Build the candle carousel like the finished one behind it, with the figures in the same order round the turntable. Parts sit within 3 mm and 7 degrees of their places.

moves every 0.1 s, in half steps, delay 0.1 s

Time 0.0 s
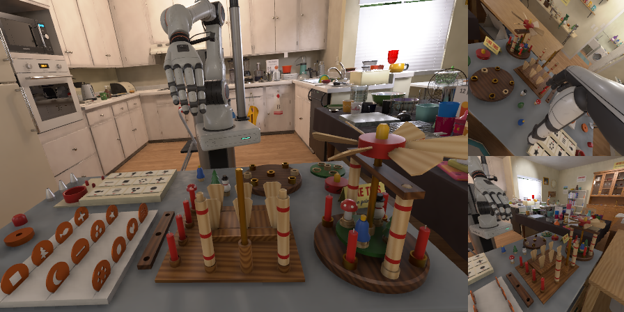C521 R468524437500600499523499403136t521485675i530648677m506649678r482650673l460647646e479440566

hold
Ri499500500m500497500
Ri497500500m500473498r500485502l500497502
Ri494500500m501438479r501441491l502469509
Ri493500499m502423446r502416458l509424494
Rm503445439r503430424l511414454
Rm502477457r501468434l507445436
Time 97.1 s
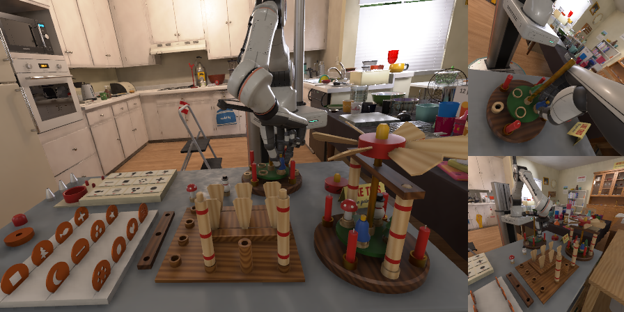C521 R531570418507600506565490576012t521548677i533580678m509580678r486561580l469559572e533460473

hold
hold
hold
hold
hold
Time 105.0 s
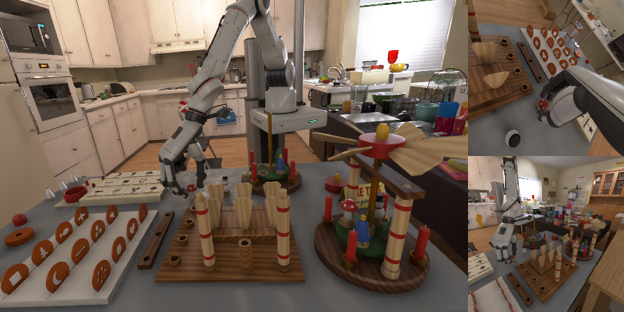C521 R461579404512599507415514449030t521541677i534593678m509591678r486557593l470556585e521447490

Rt500504500i500495500m500494500
Rt500500499i500495500m500499499
Rt500502499i500499500m500498499
Rt500508498i499499499m499496498r500500499l501500499
Rt501513497i499497498m499494498r500500496l501500496
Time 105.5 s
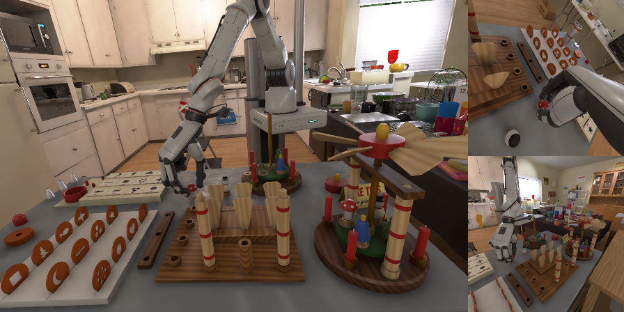C521 R461579404512599507415514449026t521542677i534589678m509588678r486557593l470556584e521447490

Rt501511498
R502494501499498502500r500500496l501501496
R502476501r500500496l501501496
R503454503498494499500t500509498r500500496
R506428502498484499500t500510497i499496499r500501496l500501497
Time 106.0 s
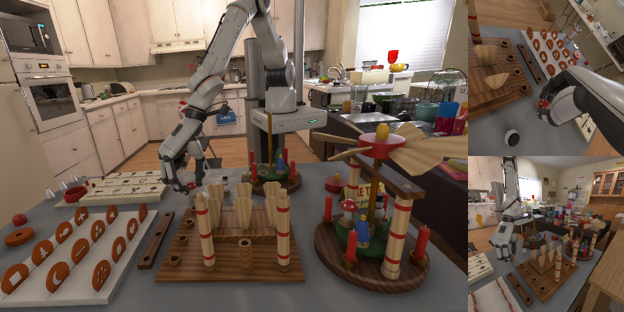C521 R461574403512599506416513447024t522543677i534589677m509588678r486557587l470557578e522445492

R510412504500474500500r500501496l500501497
R517402505501464498500t500511497i499495499m500494498r500501496l500501497
R527400508501456498500t500512497i499494499m500493498r499501496l500501497
R543408514500452500500t500513497l500501497
R562422520501448498500r499502498l500501498
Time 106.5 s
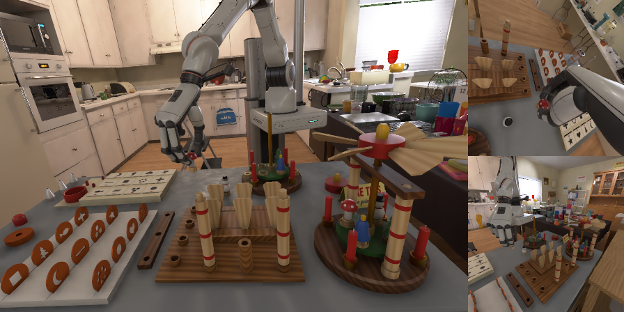C521 R467550405507599510439513422023t521544676i533589678m509588678r486558581l469558573e529434505

R579444522500446497500l500501499
R588468524500448497500r500502499
R581488523501456496500
R564500519501464496500
R546508514501474496500
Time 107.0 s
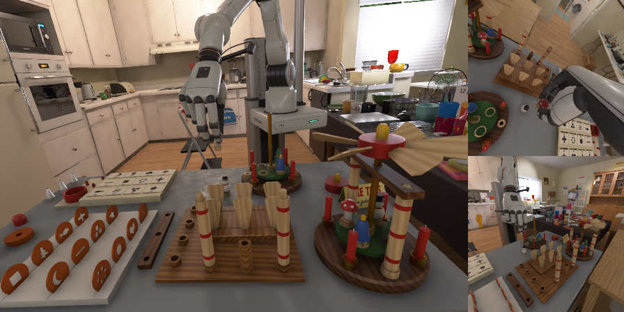C521 R487542411502599513478513403023t521544677i533589678m509588679r486560580l469560572e536428515

R540510512501480496500
R551514515500474497500
R568520520500464497500t500511497i500495498r499501499
R587532526501456498500t500512497
R597544529501454498500i499494498m500492497
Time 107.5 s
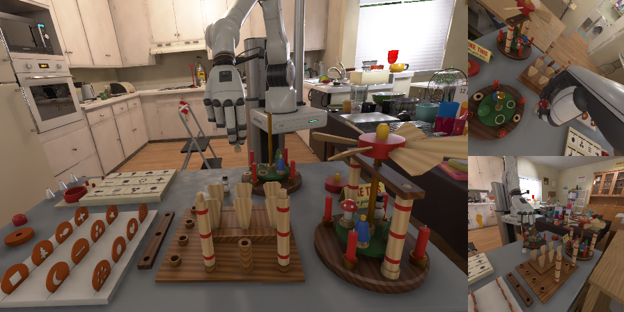C521 R503547415498599513508514401023t521544677i534588678m509588679r485561579l469560572e539427517

R587558528501458498500
R561562519500470497500
R532556509500482497500
R513544506500492497500
R500520503
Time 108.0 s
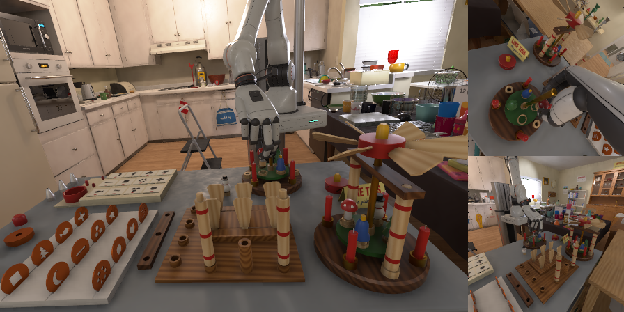C521 R517562418495599513533514407023t521544677i534588677m509588679r485561579l469560572e539429512

Rt500511497i499496499m500494497
Rt500509498m500494498
hold
R502500501
R500504500501500498500
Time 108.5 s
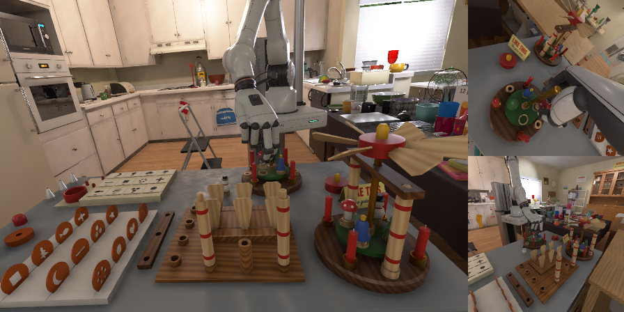C521 R517563419495599513532514406024t521543677i533588678m509588679r485561579l469560572e539429512

R499508502501500496500
R497510500
R497508500500500497500
R500508500
R500510503
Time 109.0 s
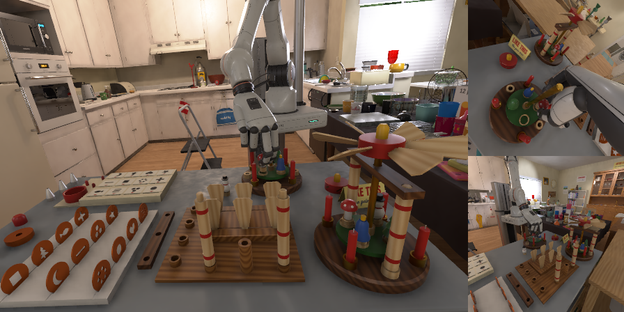C521 R516566418498599514533513406024t521543677i533588678m509588679r485561579l469560572e537430509

R500512503
R499510502
hold
R502500501500500500500
hold
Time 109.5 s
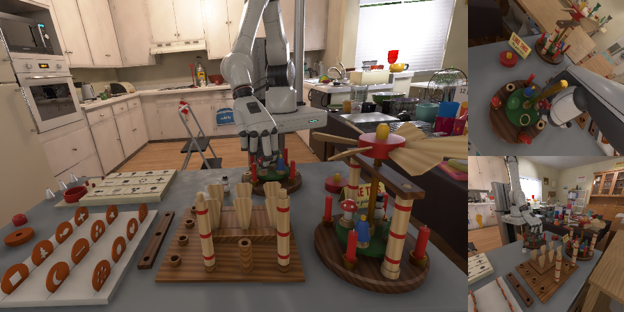C521 R516568419498599514533514406024t521543677i533588678m509588679r485561579l469560572e536431508

R502498501
hold
hold
hold
hold
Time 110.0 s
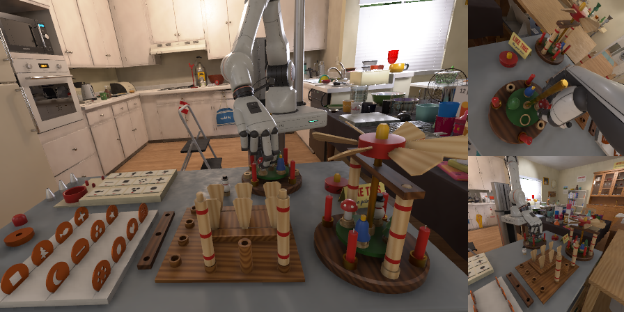C521 R516568419498599514533514407024t521543677i533588678m509588679r485561579l469560572e536431508

hold
hold
Rt500508498i500497499m500495498
Rt500503499i500499500m500498499
Rt500499500i500501500m500501500
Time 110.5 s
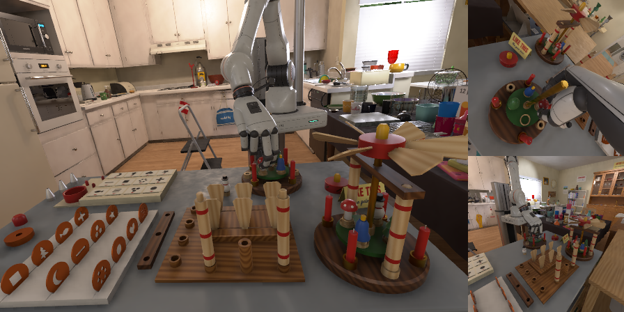C521 R516568419498599514533514407024t521543677i534588678m509588679r485561579l469560572e536431508

Rt500499500
Rt500498500i500502500m500502500
R500496500t500498500i500502500m500502500
R501480498t500496500i500505500m500505500r500500501l500500501
R501464496t500493500i500508500m500509500r500499502l500500504
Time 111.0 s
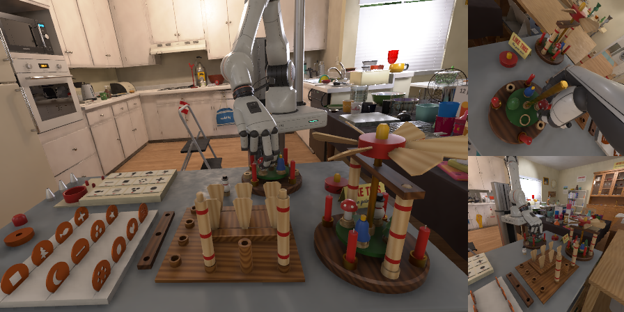C521 R516566418498599514533514406031t521539677i534592678m509592679r485561579l468560572e537431509

R501458496t500495500i500506500r500497509l501497507
R495462496500502500500m500504499r500498506l502496508
R478470489500510500500i500501500r501496506l501498506
R459478483500520500500r501498505
R445486481502530501500l501500503
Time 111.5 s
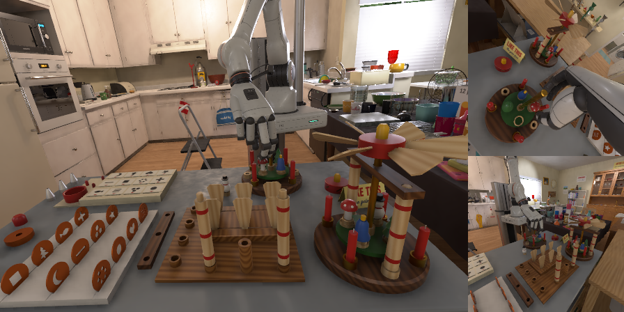C521 R512557415499599514525513404043t521534677i534598678m509599678r486556589l469556582e537429512

R438492480502536501500r500500503l501500502
R451496483500532503500r499501502
R461496487497526503500r499501502l500499501
R464496490497526503500
R460500488500528503500
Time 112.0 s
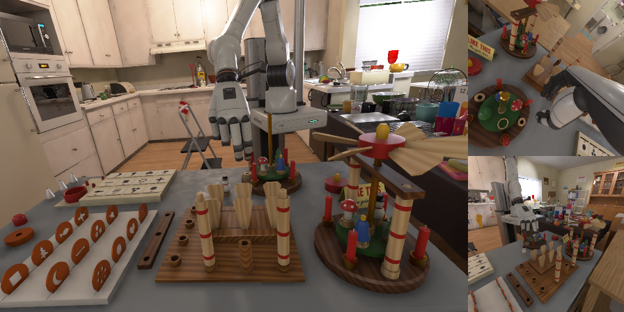C521 R499556411503599513497514401043t521534677i534598678m509599678r486557593l469555584e535430510

R452508485500534503500
R445518484499538504500
R452532488499536504500
R469542496500530503500
R485544502500518503500
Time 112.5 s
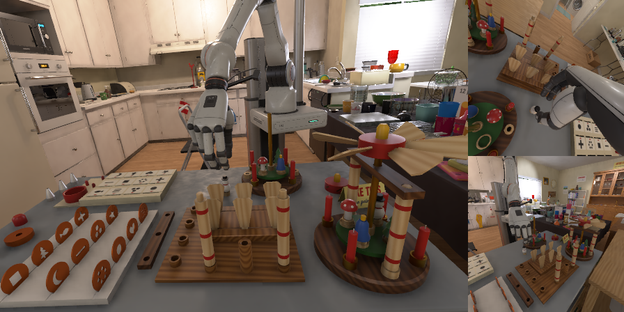C521 R487563407507599513466514407043t521534677i534598678m509599678r486557593l469555584e531434504

R496536505499508504500
R503520505
R503504503499502502500
hold
R502498501
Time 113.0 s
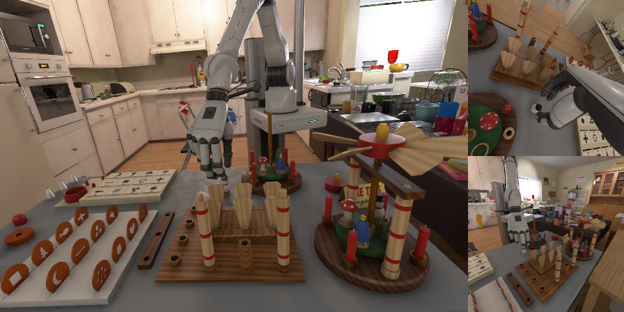C521 R486568408506599512461513409043t521534677i534598678m509599678r486557593l469555584e530435502

R503500503t501504500i500498500m500498500
R502512504t501503499i499500500m500499500
R502524504t501507499i499498500m500497500r500501498l501501498
R502534507502500501500t500500499i500501500m500501500r500500501l501500500
R503536508t500503500i500498500m500498500r500501500l501500500
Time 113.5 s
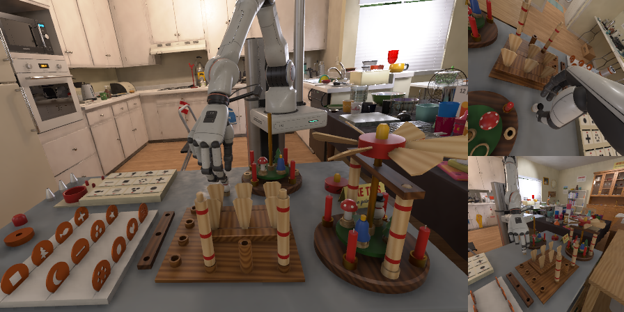C521 R486573408505599512461513409036t522540676i533597678m509597678r486557592l470556583e529437500

R503532505t500498500i501499500r500500501l500500501
R503524505t500501500i500499500m500499500
R502512504t500505499i500497499m500497499r500500497l500500498
Rt500499500i500500501m500499500r500500501l501500500
Rt500503500i500498500m500498500r500500499l501500499
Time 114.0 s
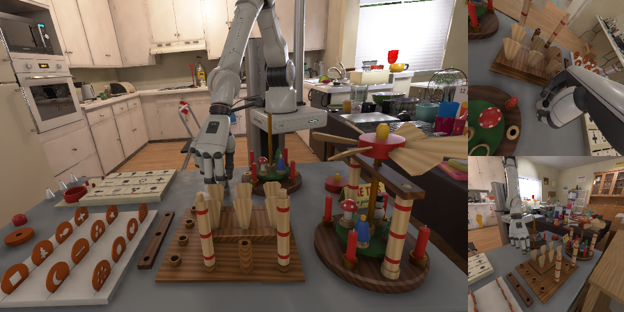C521 R486578409505599512461513409033t522541676i534595678m509594677r486557593l470556584e528439498

Rt500496501i500500501m500501501r500500502l500500502
Rt500499501i500497500m500498501l500500501
R502500501t500502501i500495500m500496500
Ri500494500m500495500
Rt500505500i500495500m500494500
R502496501t500505500i500495500m500495500
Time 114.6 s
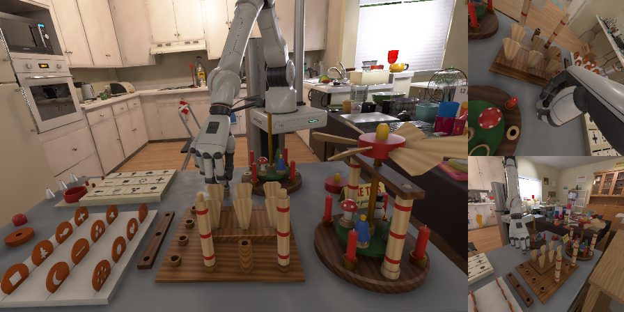C521 R486579409505599512461513409025t522543677i534589678m509589678r486557594l470556585e528439498

Rt500505500i500494500m500494500
Rt500505500i500494500m500494500
Rt499505500i500494500m500495500
Rt499500500i500494500m500500499
Ri500494500m500500499
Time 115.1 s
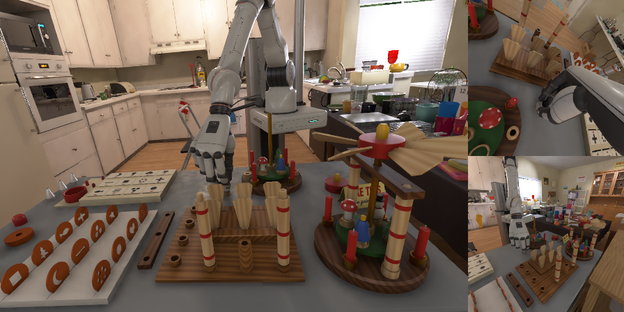C521 R487578409505599512461513409014t521547677i534581679m509584679r486557594l470556585e528438498

Rt501506498i500498499m500496498
Rt502512497i499498498m500494498r500501497l501500497
R500494503t502513496r500500496l501501496
R500478503t501511497i499497499m499493498r500500496
R502456501500502500500i499496499r500500496l501501496
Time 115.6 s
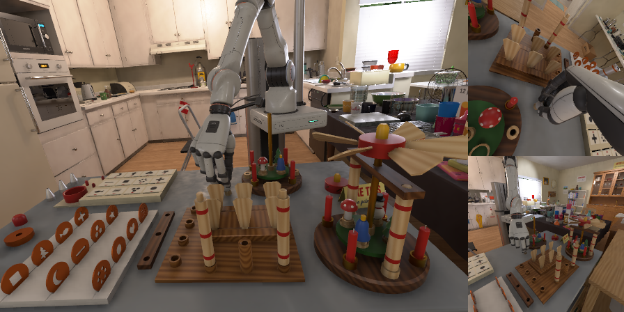C521 R487577409505599512461513409011t522550676i534580678m509584678r486557590l470557581e529438499

R503426503500508500500i499494498r500500496
R508402507500516500500t500511497m500492497r500501496l501501497
R517386515500524500500t501512497r500501496l500501497
R527380524500528500500t501513496m500492496r500501496l500501497
R541396536503530500500r500501496l500501497
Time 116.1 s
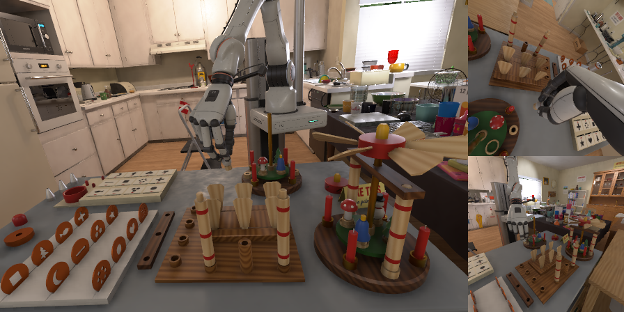C521 R490551411507599510447512416011t522549677i534579678m509583679r486558584l470558576e539428514

R552416543503528500500r499501496l500501497
R551448542503522500500m500491496r499501497l500501497
R542472534503516500500
R534488528504512498500r500502499
R531496525504510498500
